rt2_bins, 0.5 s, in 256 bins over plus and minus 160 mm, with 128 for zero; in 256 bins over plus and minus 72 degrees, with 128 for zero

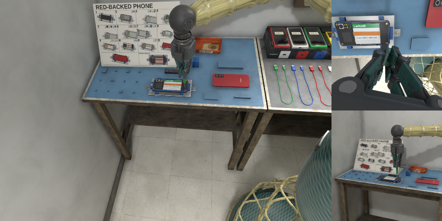R 710 -55 960, -1 0 -100, -95 -31 1, 6. Base. Camera 272 425 1585, 46 -37 -81, -72 -69 -9

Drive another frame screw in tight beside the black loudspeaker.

0 128 128 131 128 128 216 255 128 128 128
